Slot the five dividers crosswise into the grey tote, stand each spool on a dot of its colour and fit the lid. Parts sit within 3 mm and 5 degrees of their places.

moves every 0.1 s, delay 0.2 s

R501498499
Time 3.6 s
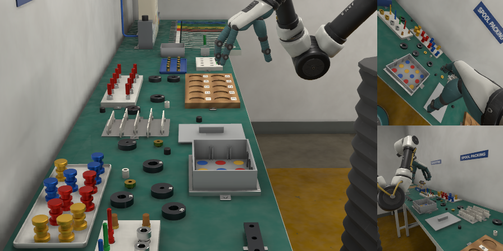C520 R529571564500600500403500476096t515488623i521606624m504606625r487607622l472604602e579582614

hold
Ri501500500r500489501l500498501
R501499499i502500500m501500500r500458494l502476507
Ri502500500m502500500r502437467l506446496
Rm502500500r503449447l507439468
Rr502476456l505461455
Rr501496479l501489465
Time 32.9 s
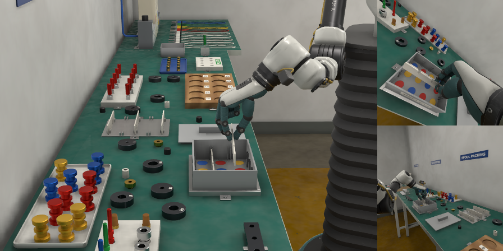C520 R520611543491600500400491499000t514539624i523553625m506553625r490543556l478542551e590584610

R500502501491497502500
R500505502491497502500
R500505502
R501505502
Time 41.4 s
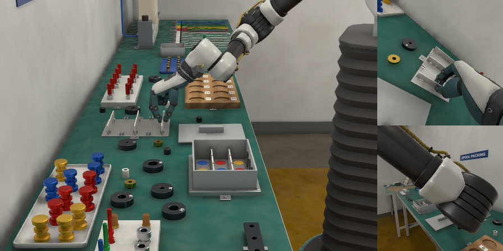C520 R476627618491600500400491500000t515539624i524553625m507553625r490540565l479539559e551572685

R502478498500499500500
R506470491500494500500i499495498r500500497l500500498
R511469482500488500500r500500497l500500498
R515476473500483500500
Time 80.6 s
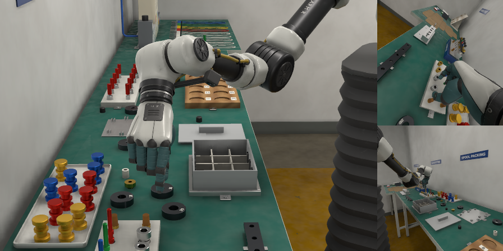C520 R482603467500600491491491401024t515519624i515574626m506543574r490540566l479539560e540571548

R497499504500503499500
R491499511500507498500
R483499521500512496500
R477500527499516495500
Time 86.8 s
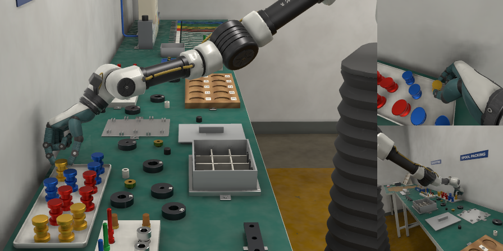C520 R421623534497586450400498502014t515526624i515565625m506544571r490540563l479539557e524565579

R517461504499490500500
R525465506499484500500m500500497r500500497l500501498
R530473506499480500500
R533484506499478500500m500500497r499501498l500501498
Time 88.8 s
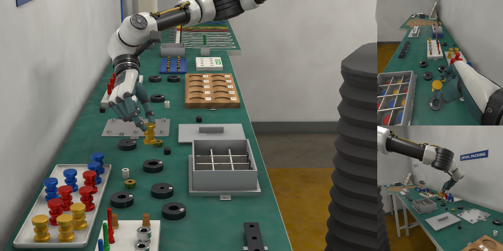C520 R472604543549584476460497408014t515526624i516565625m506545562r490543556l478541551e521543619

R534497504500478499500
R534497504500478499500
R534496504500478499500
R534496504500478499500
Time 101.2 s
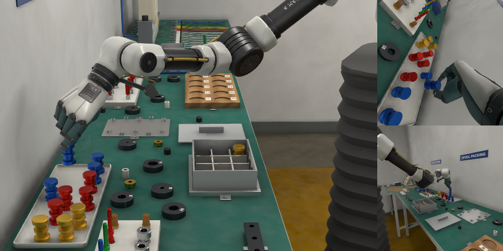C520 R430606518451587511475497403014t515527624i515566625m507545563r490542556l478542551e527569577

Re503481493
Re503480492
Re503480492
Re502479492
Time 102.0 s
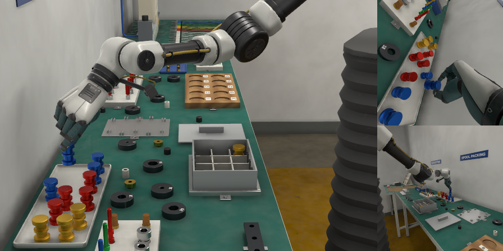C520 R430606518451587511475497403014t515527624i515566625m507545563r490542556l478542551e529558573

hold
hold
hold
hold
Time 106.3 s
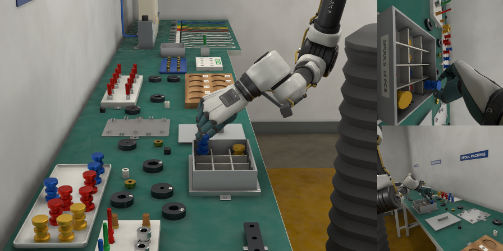C520 R505617552457581541428496431014t515527624i515566625m507545563r490543556l478542551e586582615

R501505499
hold
hold
Rt501508498i502492498
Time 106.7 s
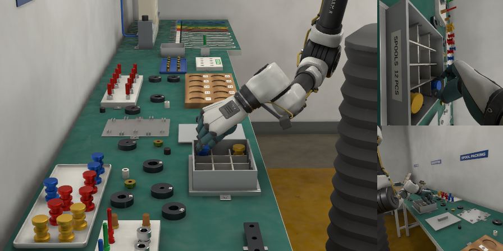C520 R505623552457581541428496431014t515527624i515566625m507545563r490543556l478542551e587582614

R500499499t500503500i500497500
Rt500499500i500501500
Rt500498500i500502500
hold
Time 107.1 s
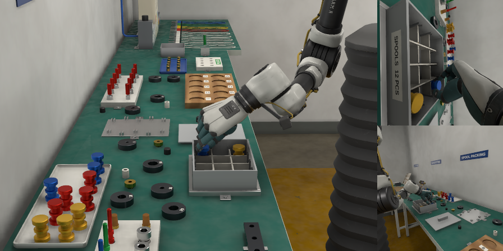C520 R505623552457581540428496431015t514526624i515567626m507545563r490543556l478542551e587582614

hold
Ri500501500m500499502r500499501l500499501
R501497498m500499505r500498504l501497503
R502495498t501499500i500501500m500500506r500499503l500499504
R501488498m500500506r500499507l500499503
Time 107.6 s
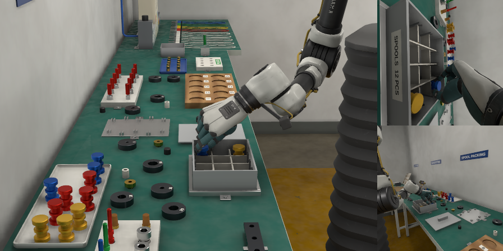C520 R505623552457581541428496431017t514525624i515569625m507545564r490542557l478541551e587582614

R498481499499501499500m499499505r500499505l500499505
R488475495496503496500m499499504r500499505
R477475489492505493500m500499503l501500504
R466481483488507490500t500500501m500500502r500500502l501500502
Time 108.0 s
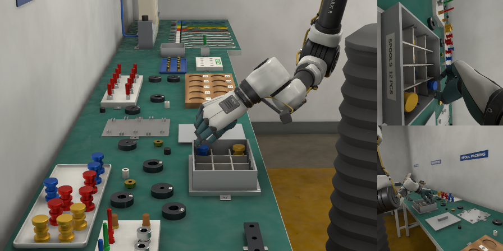C520 R504618551458582540427496432018t515524624i515570625m506544571r490540564l478539557e586582615

R462489481486508488500
R459494480485508488500
R460496480484508488500
R460496480484508489500m500500501
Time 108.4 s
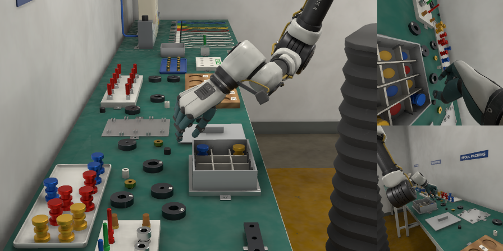C520 R492613545473592530421496439018t515524625i515570625m506543574r490540566l479539559e568578614

R460495480483509489500
R460495481483509490500
R460496482482509490500
R460497482482508491500
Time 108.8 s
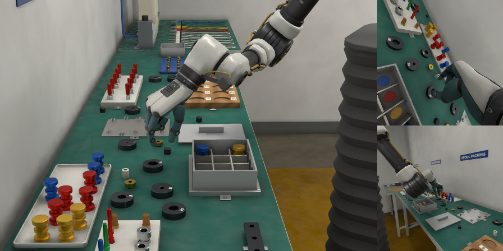C520 R478612537489599512414497449018t515524625i515570625m506543574r490540566l479539559e552572611

R460497481482508491500
R461497481482508492500
R462497482481508493500
R461497482481508494500
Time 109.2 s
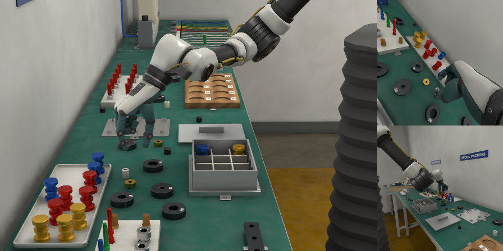C520 R463612530502599489409498459018t515524625i515570625m506543574r490540566l479539559e541567604

R462497482481508494500
R464498483482508494500
R469500485484508495500
R478504489489506497500
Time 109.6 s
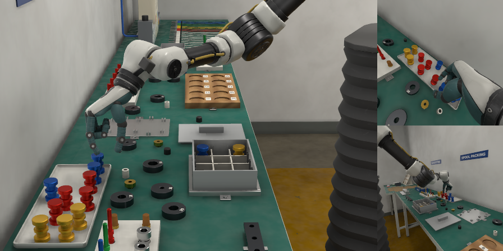C520 R448611522509593464405497469018t515524625i515570625m506543574r490540566l479539559e535563594

R488508493493503499500
R496509497
R499506499
hold
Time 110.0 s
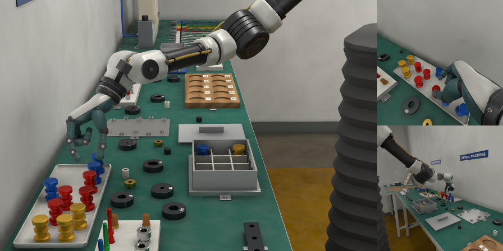C520 R439613518510587451403498476018t515524625i515570625m506543574r490540566l479539559e531560583

R502499500500501500500
hold
hold
hold
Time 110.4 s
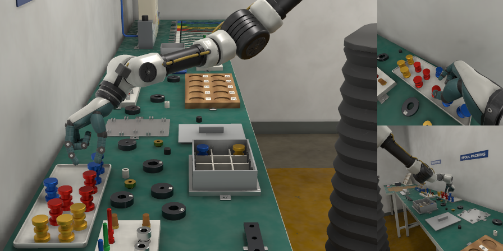C520 R439615517510587451403497477018t515524625i515570625m506543574r490540566l479539559e531559581

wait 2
R503497501
R503497502
hold
R502497501
hold
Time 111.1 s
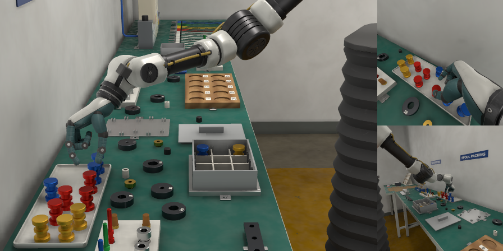C520 R439615517510587451403497477018t515524625i515570625m506543574r490540566l479539559e531560581

hold
R502506500t500496500i500504500
R502513500
R503519500
R502517500
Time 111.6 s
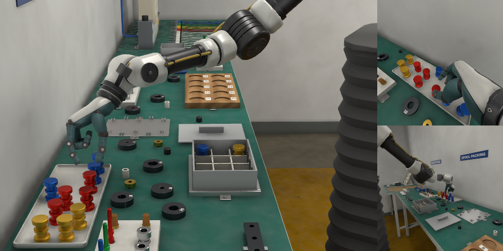C520 R439615518509587451403497477019t515523625i515571625m506543574r490540566l479539559e531560581

R503512501
hold
hold
hold
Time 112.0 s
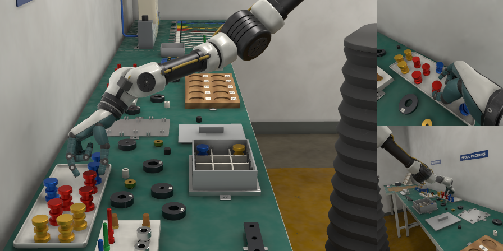C520 R440622518510586451403498477024t515520625i515574625m506543574r490540566l479539559e531559577

R502497500500499500500t501507500i500495500
hold
Rt500507500i500495500
Rt500506500i500495500
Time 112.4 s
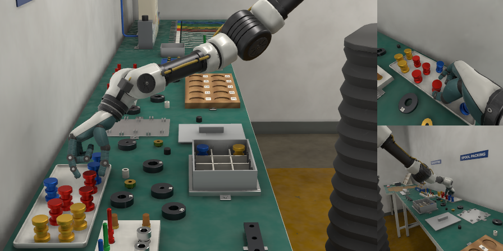C520 R440623518510587451403498476020t515523625i515572625m506543574r490540566l479539559e531559576

Rt500501500i500495500
Rt500503499i500497499
Rt500508497i500494498m500500498r500500498l500501499
Rt501513496i501490497m500500497r500500497l500500497
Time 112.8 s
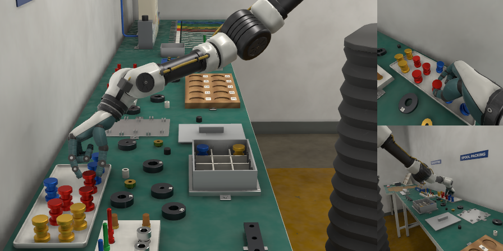C520 R440623518510587451403498476015t515526625i515568626m506543574r490540566l479539559e531559576

R502496500t501513497m500500497
R502488500t501511497i502489497m500500497r500500497l501500497
R503479501m500500497r500500497
R512469502500498501500m500500497l501501498
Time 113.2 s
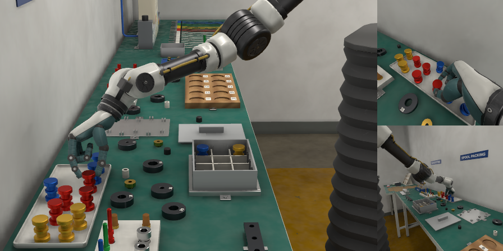C520 R440623517510587451403498476013t515528624i515568625m506543572r490540563l479539557e531559576

R524467503499496500500m500500497r500500497l500500498
R541472504499493500500
R553481503498490499500m500500497r500500497l500500498
R560487503498488499500
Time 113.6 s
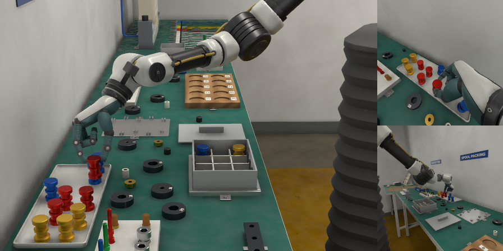C520 R445613518511586451404497473013t515528624i516568625m506544568r491540560l479539554e533562586

R560488502498488499500m500500497r499501498l500501498
R560488502498488499500
R561489502498488498500
R560489503498488498500m500501499r500501499l500501499
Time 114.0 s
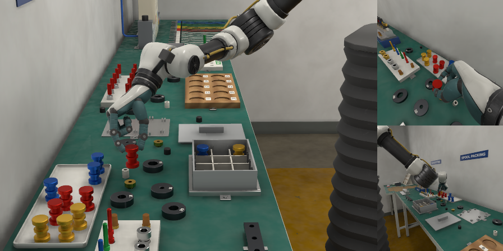C520 R466608519518586451408497460013t515528624i516568625m506544565r490540557l479540552e537562607

R561490503498488498500
R560491503498488498500
R560493502498487498500m500501499r500502499l500501500
R560494502498487498500
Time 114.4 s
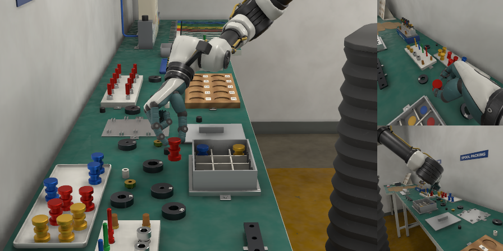C520 R489604520527584453415498447013t515528624i516568625m506544563r490541556l478541551e540557623

R559496502498488498500
R555497502498489499500
R548498501498490499500
R534503500499493499500
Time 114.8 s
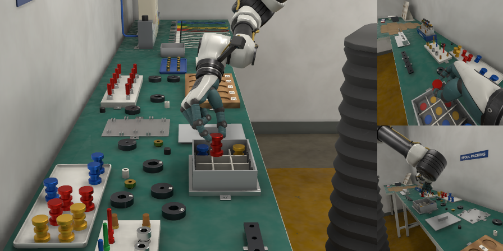C520 R512603522536582456424498435014t515528624i516568625m506545562r490543556l478542551e542551632

R520507500500496499500
R509509499
R503506499
R500503498
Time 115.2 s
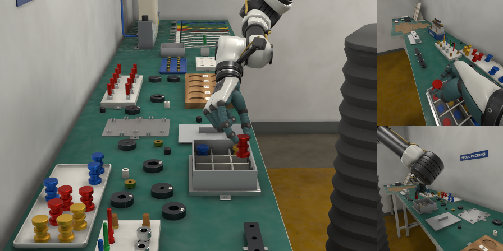C520 R523604522540581458430497429014t515528624i516568625m506545562r490543556l478542551e548554635

hold
hold
hold
hold
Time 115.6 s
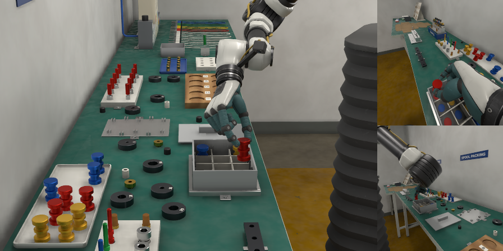C520 R524606522540581458430497429014t515528624i516568625m506545562r490543556l478542551e550556635

Rt502511498
R500500499
R500500498
R500500498
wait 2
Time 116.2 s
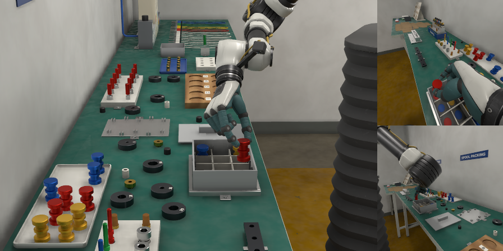C520 R523606522540581458430497429014t516528625i516568625m506545562r490543556l478542551e550556634

R500505499499497499500
R500512500498495498500
R500522500
R501529499499498499500
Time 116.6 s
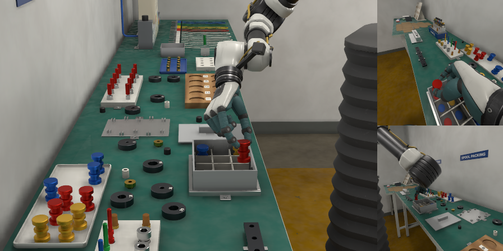C520 R523607522541581458431498427014t516528625i516568625m506545562r490543556l478542551e550557634

R501531499500499499500
R501529499
R501521499
R501513499
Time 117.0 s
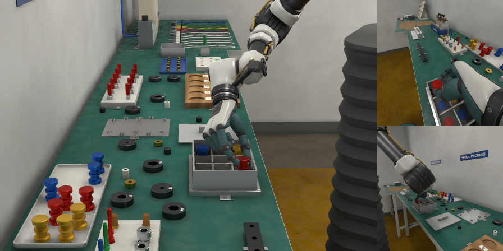C520 R523618522544579458434498425014t516528625i516568625m506545562r490543556l478542551e555563631

R501505499
hold
hold
Rt501509498i501492499
